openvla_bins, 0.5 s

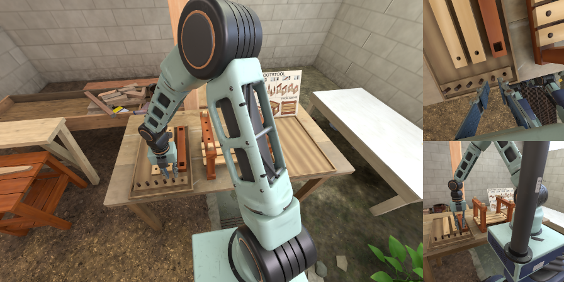R -180 146 710, 1 66 75, 99 -11 9, 26. Base. Camera 1458, 0 -66 -75

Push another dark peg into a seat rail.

128 133 134 128 128 128 48 128 128 128
